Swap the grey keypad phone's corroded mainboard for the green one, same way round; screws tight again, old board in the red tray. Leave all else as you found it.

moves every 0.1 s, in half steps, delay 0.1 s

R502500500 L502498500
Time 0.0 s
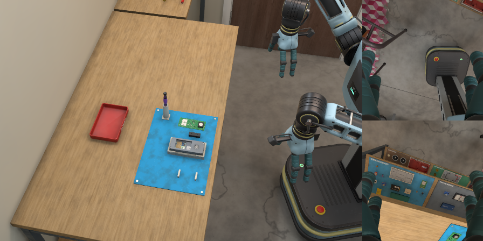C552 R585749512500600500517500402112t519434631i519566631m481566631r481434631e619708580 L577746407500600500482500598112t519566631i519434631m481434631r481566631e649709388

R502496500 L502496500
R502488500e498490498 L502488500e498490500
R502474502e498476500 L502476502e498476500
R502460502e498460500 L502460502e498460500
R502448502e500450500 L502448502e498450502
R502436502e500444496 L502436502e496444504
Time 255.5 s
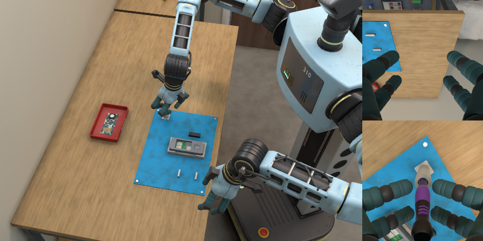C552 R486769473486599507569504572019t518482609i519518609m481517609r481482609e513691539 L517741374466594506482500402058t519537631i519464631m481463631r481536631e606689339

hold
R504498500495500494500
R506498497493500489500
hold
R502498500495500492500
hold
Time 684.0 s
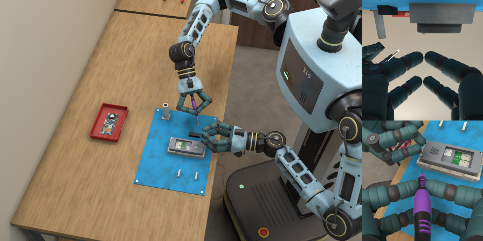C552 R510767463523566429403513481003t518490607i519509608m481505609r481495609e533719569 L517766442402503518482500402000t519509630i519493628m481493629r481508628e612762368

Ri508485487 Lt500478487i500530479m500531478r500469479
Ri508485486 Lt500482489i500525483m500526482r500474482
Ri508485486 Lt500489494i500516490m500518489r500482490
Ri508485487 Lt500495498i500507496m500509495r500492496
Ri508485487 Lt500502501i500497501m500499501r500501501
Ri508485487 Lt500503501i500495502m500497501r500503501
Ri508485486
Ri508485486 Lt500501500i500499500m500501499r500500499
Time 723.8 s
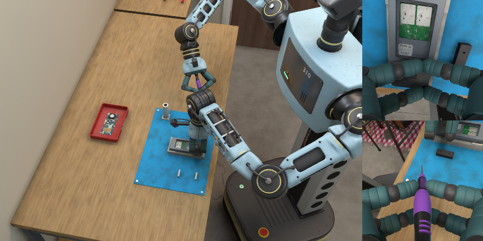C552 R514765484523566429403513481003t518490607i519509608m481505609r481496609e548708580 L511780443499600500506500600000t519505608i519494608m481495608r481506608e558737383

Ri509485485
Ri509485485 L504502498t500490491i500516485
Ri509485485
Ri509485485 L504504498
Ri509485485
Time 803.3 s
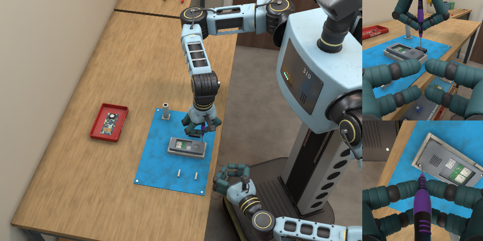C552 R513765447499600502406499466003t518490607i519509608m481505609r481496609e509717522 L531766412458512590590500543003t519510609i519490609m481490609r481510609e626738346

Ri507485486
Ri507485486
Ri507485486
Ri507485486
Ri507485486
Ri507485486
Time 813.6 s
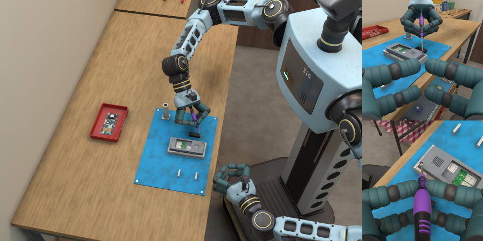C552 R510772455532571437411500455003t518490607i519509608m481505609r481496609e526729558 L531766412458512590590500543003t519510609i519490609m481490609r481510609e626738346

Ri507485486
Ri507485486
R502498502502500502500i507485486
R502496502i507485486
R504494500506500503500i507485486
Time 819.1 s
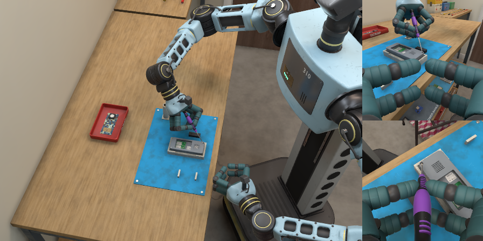C552 R506772452549572451429499429003t518490607i519509608m481505609r481496609e519731545 L531766412458512590590500543003t519510609i519490609m481490609r481510609e626738346

Ri508485486
Ri508485486
Ri508485486
Ri508485486
Ri508485486
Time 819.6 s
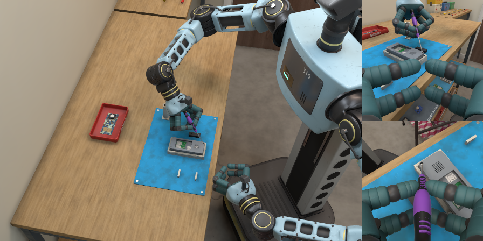C552 R507772452549572451429499429003t518490607i519509608m481505609r481496609e519731545 L531766412458512590590500543003t519510609i519490609m481490609r481510609e626738346

Ri508485486
Ri508485486
R502498500502500502500i508485486
R504496500504500504500i508485486
R504494498507500507500i508485486e491486495
R506492497511500511500i508485486
R506490495511500513500i508485486
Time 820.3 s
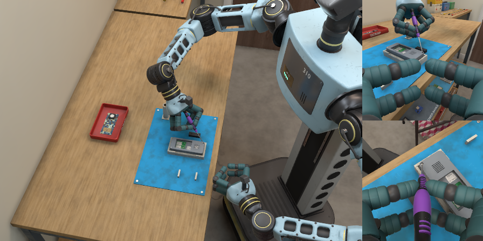C552 R507772452547574453429500429003t518490607i519509608m481505609r481496609e518729545 L531766412458512590590500543003t519510609i519490609m481490609r481510609e626738346

R506490495513500513500i508485486
R506490495513500513500i508485486
R508490495513500513500i508485486
R508492495513500515500i508485486
R508492495513500513500i508485486
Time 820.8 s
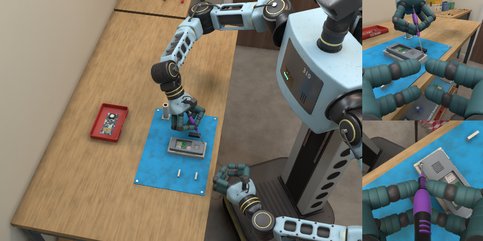C552 R508770451540582460429500429003t518490607i519509608m481505609r481496609e516727543 L531766412458512590590500543003t519510609i519490609m481490609r481510609e626738346

R506492495513500513500i508485486
R506492495511500511500i508485486
R506494497511500509500i508485486
R506496497507500507500i508485486
R506496497505500506500i508485486
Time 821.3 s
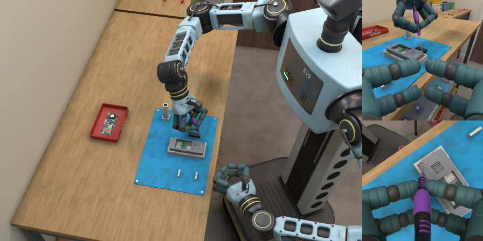C552 R508769450533588467429500429003t518490607i519509608m481505609r481496609e515724541 L531766412458512590590500543003t519510609i519490609m481490609r481510609e626738346

R504498500i508485486
Ri508485486
Ri508485486
Ri508485486
Ri508485486
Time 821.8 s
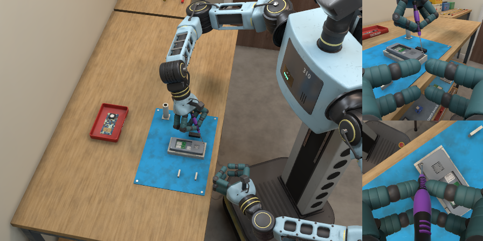C552 R508769450531589468429499429003t518490607i519509608m481505609r481496609e514724541 L531766412458512590590500543003t519510609i519490609m481490609r481510609e626738346

Ri508485486
Ri508485486
R504498500502500502500i508485486
R504496498507500505500i508485486
R506494495509500509500i508485486
R508494495511500513500i508485486
R508494495513500515500i508485486
R509492493515500515500i508485486
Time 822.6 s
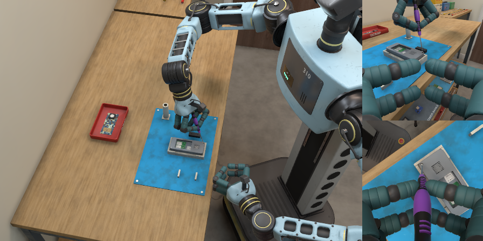C552 R509768449527592472429499429003t518490607i519509608m481505609r481496609e513723538 L531766412458512590590500543003t519510609i519490609m481490609r481510609e626738346

R509492493515500515500i508485486
R509492493515500515500i508485486
R509494493515500515500i508485486
R509494493516500517500i508485486
R509494493515500515500i508485486
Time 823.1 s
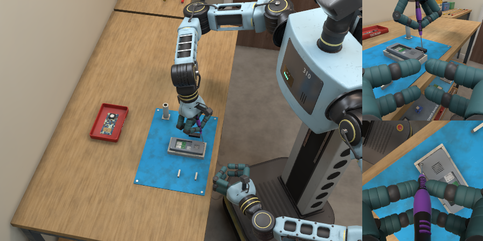C552 R510766448517597482429500429003t518490607i519509608m481505609r481496609e511720533 L531766412458512590590500543003t519510609i519490609m481490609r481510609e626738346

R507496493513500513500i508485486
R508496495511500511500i508485486
R506498497509500509500i508485486
R506498499i508485486
Ri508485486
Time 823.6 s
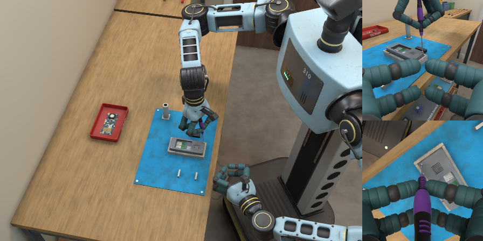C552 R511766447509599490430500429003t518490607i519509608m481505609r481496609e510718528 L531766412458512590590500543003t519510609i519490609m481490609r481510609e626738346

Ri508485486
Ri508485486
Ri508485486
Ri508485486
Ri508485486
Ri508485486
R502500500502500502500i508485486
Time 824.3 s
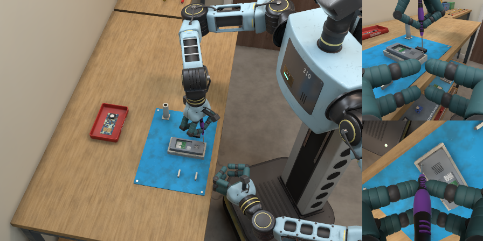C552 R512765447508599491430500429003t518490607i519509608m481505609r481496609e510718528 L531766412458512590590500543003t519510609i519490609m481490609r481510609e626738346

R504498500505500506500i508485486
R506498497509500509500i508485486
R508496495511500513500i508485486
R508496495513500513500i508485486
R506498495511500513500i508485486
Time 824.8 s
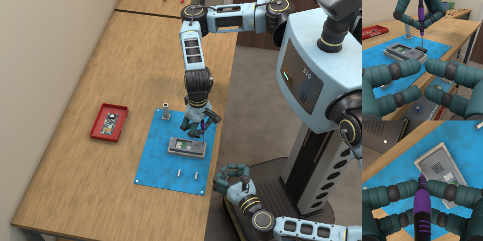C552 R512765446504600496430499429003t518490607i519509608m481505609r481496609e509716525 L531766412458512590590500543003t519510609i519490609m481490609r481510609e626738346

R506498497511500509500i508485486
Ri508485486
Ri508485486
R502498502500500502500i508485486
Ri508485486
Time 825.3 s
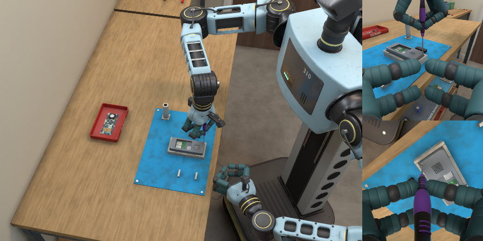C552 R513765446499600501430500429003t518490607i519509608m481505609r481496609e509715521 L531766411458512590590500543003t519510609i519490609m481490609r481510609e626738346

Ri508485486
Ri508485486
R500498502i508485486
Ri508485486
Ri508485486
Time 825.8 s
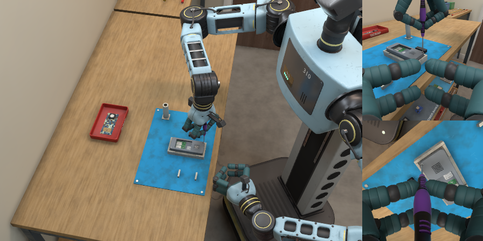C552 R513765446498600501430499429003t518490607i519509608m481505609r481496609e509715521 L531766412458512590590500543003t519510609i519490609m481490609r481510609e626738346

Ri508485486
Ri508485486
Ri508485486
Ri508485486
Ri508485486
Ri508485486
Ri508485486
Ri508485486
Ri508485486
R500498504i508485486
Ri508485486
R498500504i508485486
Ri508485486
R500504504i508485486
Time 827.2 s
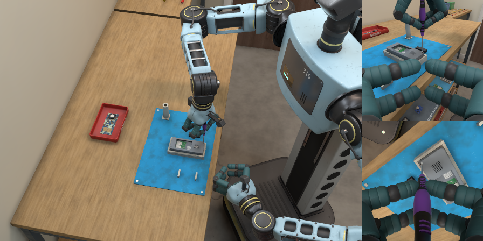C552 R512764446498600501430499429003t518490607i519509608m481505609r481496609e509715522 L531766412458512590590500543003t519510609i519490609m481490609r481510609e626738346

Ri508485486
R502504504i508485486
Ri508485486
Ri508485486
R502500500i508485486
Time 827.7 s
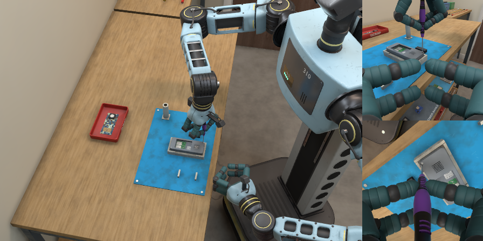C552 R512765446498600501430499429003t518490607i519509608m481505609r481496609e509716522 L531766412458512590590500543003t519510609i519490609m481490609r481510609e626738346

Ri508485486
Ri508485486
Ri508485486
Ri508485486
Ri508485486
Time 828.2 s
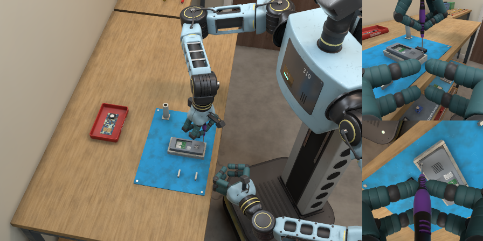C552 R512765446498600501430499429003t518490607i519509608m481505609r481496609e509716522 L531766412458512590590500543003t519510609i519490609m481490609r481510609e626738346

Ri508485486
Ri508485486
Ri508485486
Ri508485486
Ri508485486
Ri508485486
Ri508485486
Ri508485486
Ri508485486
R502500502i508485486
Ri508485486
Ri508485486
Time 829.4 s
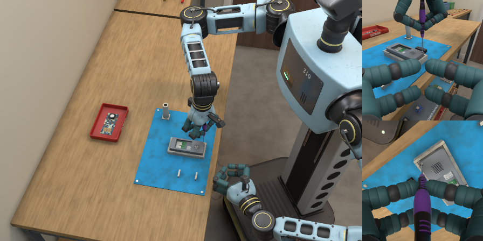C552 R512765446498600501430499429003t518490607i519509608m481505609r481496609e509716522 L531766412458512590590500543003t519510609i519490609m481490609r481510609e626738346

R502498502i508485486
Ri508485486
R502498502i508485486
Ri508485486
Ri508485486
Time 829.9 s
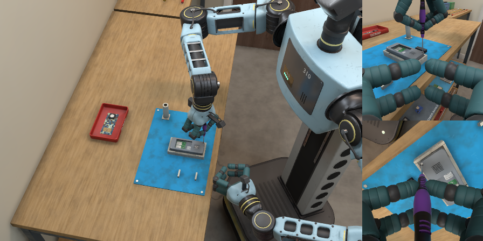C552 R513765446498600501430499429003t518490607i519509608m481505609r481496609e509716522 L531766412458512590590500543003t519510609i519490609m481490609r481510609e626738346

Ri508485486
Ri508485486
Ri508485486
Ri508485486
Ri508485486
Ri508485486
Ri508485486
Ri508485486
R502500502i508485486
Ri508485486
Ri508485486
Ri508485486
Ri508485486
Ri508485486
Ri508485486
Ri508485486
Ri508485486
Ri508485486
Ri508485486
R500498502i508485486
R500496504i508485486
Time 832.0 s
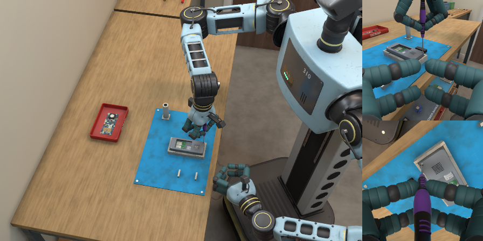C552 R513765446498600501430499429003t518490607i519509608m481505609r481496609e509716522 L531766412458512590590500543003t519510609i519490609m481490609r481510609e626738346

R500494504500502500500i508485486
R503492506500512500500i508485486
R505492506500530500500i508485486
R509492507500558500500i508485486
R513494507500582502500i508485486
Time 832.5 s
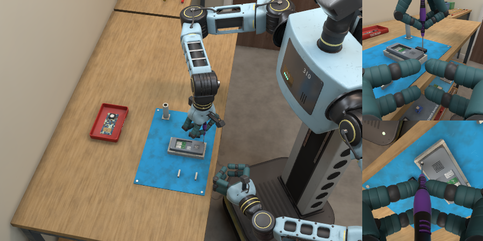C552 R513764446498600501423499436003t518490607i519509608m481505609r481496609e509715522 L531766412458512590590500543003t519510609i519490609m481490609r481510609e626738346

R519494506500598502500i508485486
R522496504500606500500i508485486
R524498500500610500500i508485486
R524500496500612500500i508485486
R524500494500612500500i508485486
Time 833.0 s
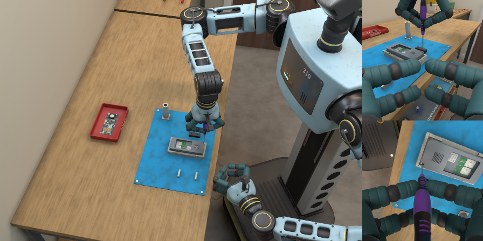C552 R516764447499600502400499499003t518490607i519509608m481505609r481496609e509717521 L531766412458512590590500543003t519510609i519490609m481490609r481510609e626738346

R523500492500610500500i508485486
R519502492500602500500i508485486
R515504493500586500500i508485486
R510504495500558500500i508485486
Ri508485486
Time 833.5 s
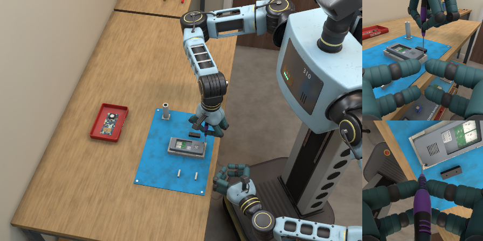C552 R520764445501600502423499564003t518490607i519509608m481505609r481496609e509719519 L531766412458512590590500543003t519510609i519490609m481490609r481510609e626738346

Ri508485486
Ri508485486
Ri508485486
Ri508485486
Ri508485486
Ri508485486
Ri508485486
Ri508485486
R504500502500514500500i508485486
R506500499500534500500i508485486
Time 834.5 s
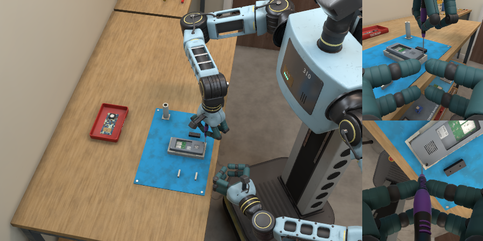C552 R521764445501600502429499570003t518490607i519509608m481505609r481496609e509719518 L531766412458512590590500543003t519510609i519490609m481490609r481510609e626738346

R510500495500564500500i508485486
R511500491500592500500i508485486
R509500487500612500500i508485486
R507500485500622502500i508485486
R505500486500616502500i508485486
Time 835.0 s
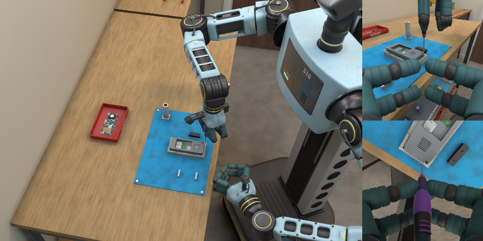C552 R522765443502600502474499597003t518490607i519509608m481505609r481496609e510721517 L531766412458512590590500543003t519510609i519490609m481490609r481510609e626738346

R503500488500602502500i508485486
R501502492500578500500i508485486
R501502494500552500500i508485486
R500502498500530500500i508485486
R500502500i508485486
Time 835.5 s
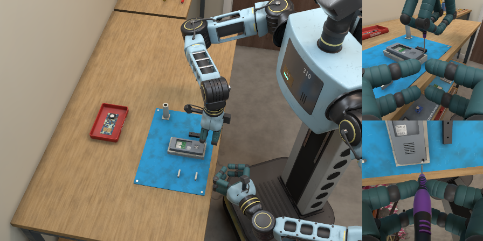C552 R522765440502600500533499594003t518490607i519509608m481505609r481496609e510723515 L531766411458512590590500543003t519510609i519490609m481490609r481510609e626738346

Ri508485486
Ri508485486
Ri508485486
R502500502i508485486
Ri508485486
Ri508485486
Ri508485486
Ri508485486
Ri508485486
Ri508485486
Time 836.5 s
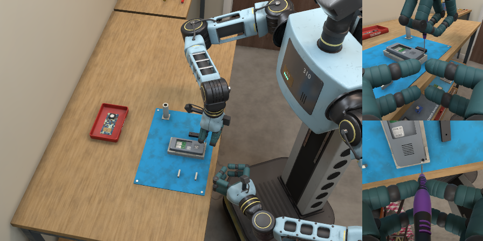C552 R522765440502600500537499593003t518490607i519509608m481505609r481496609e510723515 L531766411458512590590500543003t519510609i519490609m481490609r481510609e626738346

Ri508485486
Ri508485486
R500498504i508485486
R498498504i508485486
Ri508485486
Ri508485486
R498500502i508485486
Ri508485486
Ri508485486
R500498504i508485486
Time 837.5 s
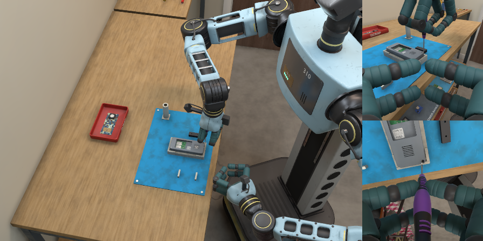C552 R522765440502600500536499593003t518490607i519509608m481505609r481496609e510723515 L531766411458512590590500543003t519510609i519490609m481490609r481510609e626738346

Ri508485486
Ri508485487
Ri508485487
Ri508485486
Ri508485486
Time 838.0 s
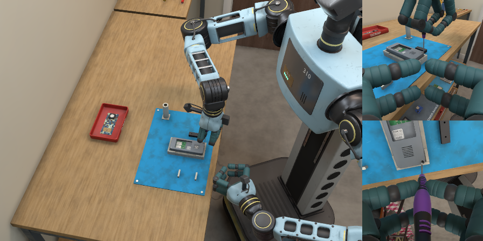C552 R522765440502600500537499593003t518490607i519509608m481505609r481496609e510723515 L531766411458512590590500543003t519510609i519490609m481490609r481510609e626738346

Ri508485486
Ri508485486
Ri508485486
R500500502i508485486
Ri508485486
Ri508485486
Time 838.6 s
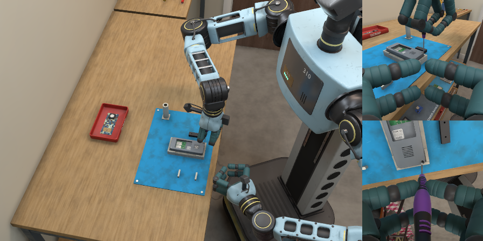C552 R522765440502600500537499593003t518490607i519509608m481505609r481496609e510723515 L531766411458512590590500543003t519510609i519490609m481490609r481510609e626738346

Ri508485486
R500498504i508485486
Ri508485486
Ri508485486
Ri508485486
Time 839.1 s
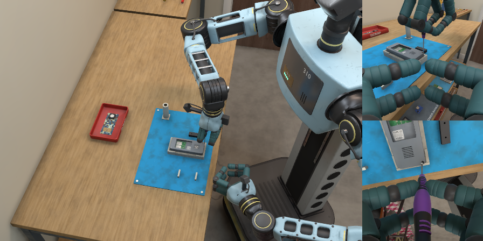C552 R521765440502600500537499593003t518490607i519509608m481505609r481496609e510723515 L531766411458512590590500543003t519510609i519490609m481490609r481510609e626738346

Ri508485486
Ri508485486
Ri508485486
Ri508485486
Ri508485486
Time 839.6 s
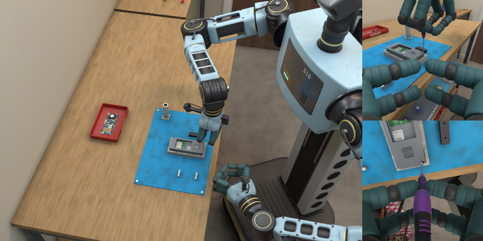C552 R521765440502600500537499593003t518490607i519509608m481505609r481496609e510723515 L531766411458512590590500543003t519510609i519490609m481490609r481510609e626738346

R500500502i508485486
Ri508485486
Ri508485486
Ri508485486
Ri508485486
R500498502i508485486
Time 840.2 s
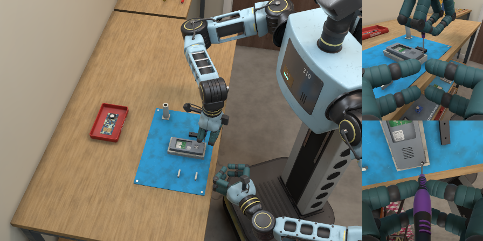C552 R521765440502600500537499593003t518490607i519509608m481505609r481496609e510723515 L531766411458512590590500543003t519510609i519490609m481490609r481510609e626738346

Ri508485486
Ri508485486
Ri508485486
Ri508485486
R500500504i508485486
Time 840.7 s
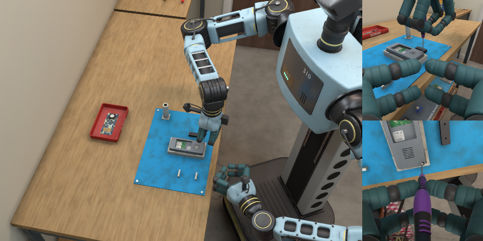C552 R521765440502600500537499593003t518490607i519509608m481505609r481496609e510723515 L531766411458512590590500543003t519510609i519490609m481490609r481510609e626738346

Ri508485486
Ri508485486
Ri508485486
Ri508485486
Ri508485486
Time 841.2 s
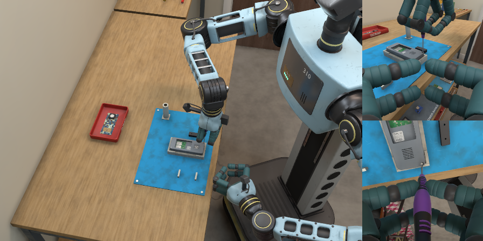C552 R521765441502600500536499593003t518490607i519509608m481505609r481496609e510723515 L531766412458512590590500543003t519510609i519490609m481490609r481510609e626738346

Ri508485486
Ri508485486
Ri508485486
Ri508485486
R500498504i508485486
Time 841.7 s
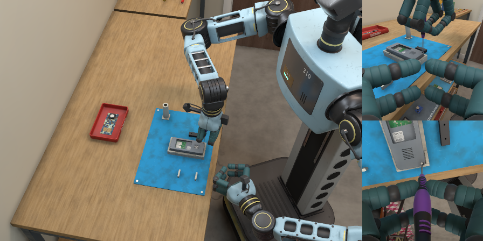C552 R521765441502600500537499593003t518490607i519509608m481505609r481496609e510723515 L531766411458512590590500543003t519510609i519490609m481490609r481510609e626738346

Ri508485486
Ri508485486
Ri508485486
Ri508485486
Ri508485486
Ri508485486
Ri508485486
Ri508485486
Ri508485486
Ri508485486
R502498502i508485486
R504494502i508485486
R504492502i508485486
R502490502i508485486
R502490504500496500500i508485486
R503494506500478500500i508485486
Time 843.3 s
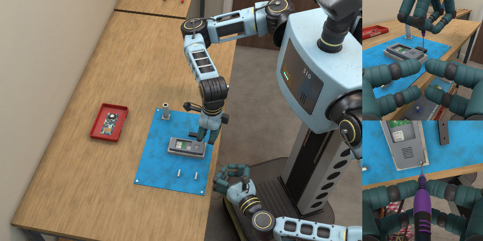C552 R521764441502600500536499593003t518490607i519509608m481505609r481496609e510722515 L531766411458512590590500543003t519510609i519490609m481490609r481510609e626738346

R503496510500456500500i508485486
R501498514498426500500i508485486
R500498518498402500500i508485486
R496498522500380500500i508485486
R494498523500366500500i508485486
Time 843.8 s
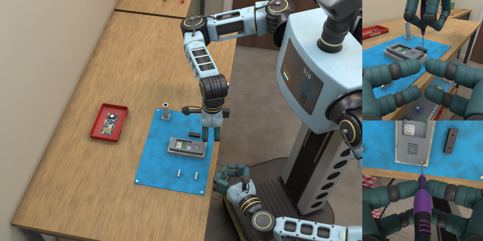C552 R521764443502600501487499599003t518490607i519509608m481505609r481496609e509721518 L531766412458512590590500543003t519510609i519490609m481490609r481510609e626738346

R490498523500356500500i508485486
R486498521500350498500i508485486
R481498518500348498500i508485486
R477498514500346500500i508485486
R475500508500346500500i508485486
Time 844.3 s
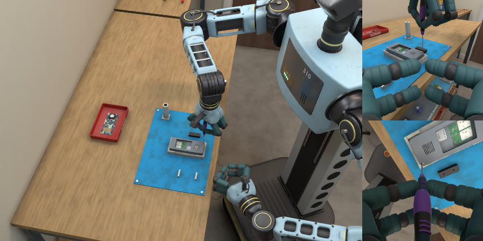C552 R518764447500600502408499540003t518490607i519509608m481505609r481496609e509717521 L531766412458512590590500543003t519510609i519490609m481490609r481510609e626738346

R474500504500346500500i508485486
R476500498500346500500i508485486
R477500494500348500500i508485486
R479500490498354500500i508485486
R483500489498364500500i508485486
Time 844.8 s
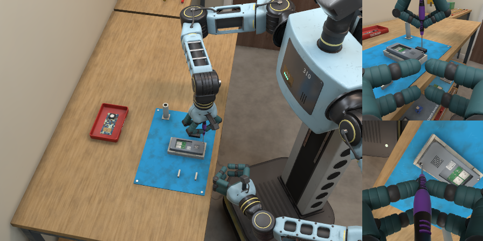C552 R513764446498600502420499440003t518490607i519509608m481505609r481496609e508715521 L531766412458512590590500543003t519510609i519490609m481490609r481510609e626738346

R487500489498384500500i508485486
R493500491500404500500i508485486
R497498492500428500500i508485486
R499498494500450500500i508485486
R500498496500472500500i508485486
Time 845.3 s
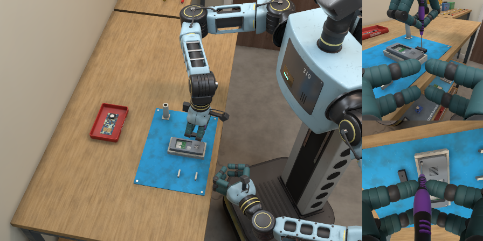C552 R511764444498600500474499404003t518490607i519509608m481505609r481496609e508714520 L531766412458512590590500543003t519510609i519490609m481490609r481510609e626738346

Ri508485486
Ri508485486
Ri508485486
Ri508485486
Ri508485486
Ri508485486
R500500502500498500500i508485486
R502500504i508485486
Ri508485486
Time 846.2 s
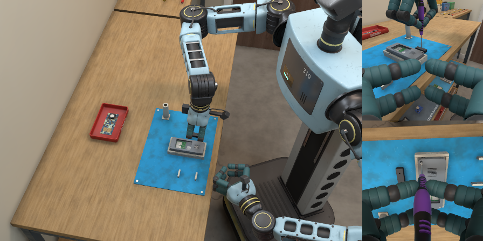C552 R511764443498600500480500402003t518490607i519509608m481505609r481496609e508713520 L531766412458512590590500543003t519510609i519490609m481490609r481510609e626738346

R504502504i508485486
Ri508485486
R502502502i508485486
Ri508485486
Ri508485486
Ri508485486
